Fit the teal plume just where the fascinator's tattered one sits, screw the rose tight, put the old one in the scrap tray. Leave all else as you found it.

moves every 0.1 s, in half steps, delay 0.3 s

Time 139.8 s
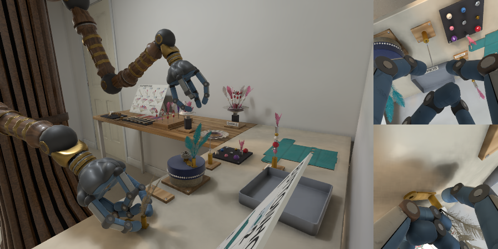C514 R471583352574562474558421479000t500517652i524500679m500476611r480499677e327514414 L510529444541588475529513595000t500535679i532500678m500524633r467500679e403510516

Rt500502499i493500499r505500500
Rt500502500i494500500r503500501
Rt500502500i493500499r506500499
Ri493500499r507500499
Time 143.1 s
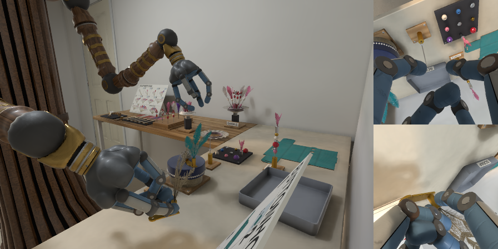C514 R492567345577562516560421512000t500517652i514497680m500475611r486500681e351502386 L514529447542588476527513595000t500535679i532500678m500524633r467500679e406510516

B542494539
B543494540
B543494539
B541494538
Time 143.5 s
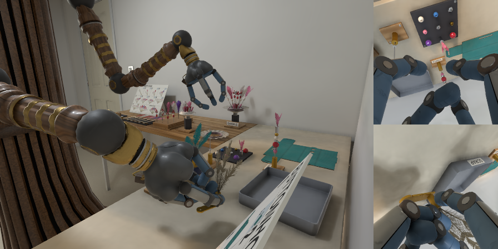C514 R519568353575562523559421518000t500516652i514497680m500476612r486500681e373502380 L531529457544588481517513598000t500535679i532500678m500524633r467500679e415510515

B538494535
B534495531
B528495526
B522496521
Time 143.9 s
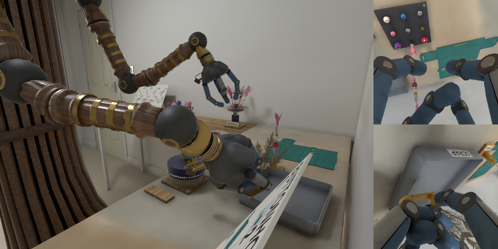C514 R550568367572562532557421525000t500517652i514497680m500476612r486500681e402502376 L548529472546588486505513599000t500535679i532500678m500524633r467500679e426510515

B515498514
B507499507
hold
hold
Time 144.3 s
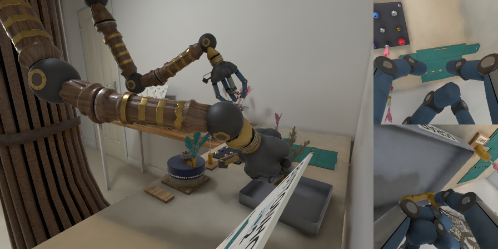C514 R570568378568562538554422530000t500517652i514497680m500476611r486500681e421502375 L559529483547588490497513599000t500535679i532500678m500524633r467500679e434510516

hold
hold
hold
hold
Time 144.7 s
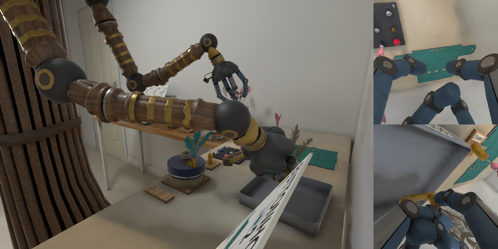C514 R572568381568562539554421530000t500516652i514497680m500476612r486500681e423502375 L560529485547588491495513599000t500535679i532500678m500524633r467500679e435510516

hold
hold
R497496501
hold
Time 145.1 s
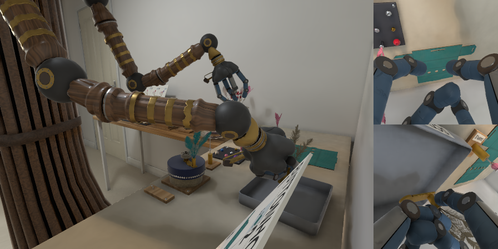C514 R572568380568562539554421530000t500517652i514497680m500476612r486500681e424502375 L561529485547588491495513599000t500535679i532500678m500524633r467500679e435510516

R497506501
R497520501502500501500
R500528500503500502500
R500530500503500502500
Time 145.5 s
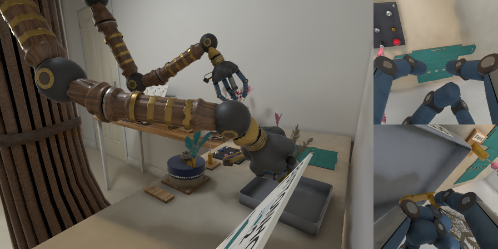C514 R572568380568562539554421530000t500517652i514497680m500476611r486500681e424502375 L560529485547588491495513599000t500535679i532500678m500524633r467500679e435510516

R496530500503500502500
R497530498
R498522499502500501500
R496514502
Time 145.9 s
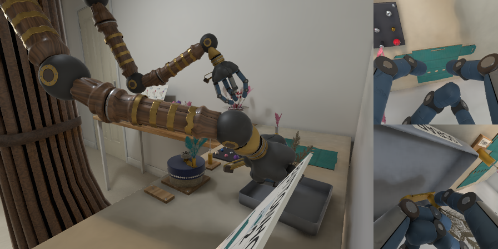C514 R572574381567562541555422529000t500517652i514497680m500475611r486500681e427500375 L561529485547588491495513599000t500535679i532500678m500524633r467500679e435510516

R497508501
R497504501
R499502502
R497502501
